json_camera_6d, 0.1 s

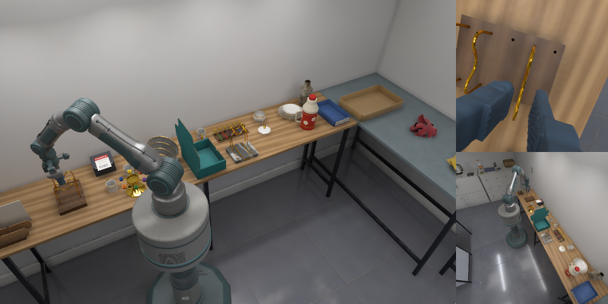R -840 150 1765, 3 73 68, 47 59 -66, 20. Base. Camera 2283, -1 -73 -68
{"arm": {"position": [-0.840, 0.150, 1.765], "rotation": [0.884, -0.336, 0.324, 0.466, 0.593, -0.657], "gripper": 0.020}, "base": [0.000, 0.000, 0.000]}

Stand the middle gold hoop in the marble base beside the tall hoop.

{"arm": {"position": [-0.842, 0.158, 1.771], "rotation": [0.879, -0.336, 0.337, 0.476, 0.590, -0.652], "gripper": 0.020}, "base": [0.000, 0.000, 0.000]}
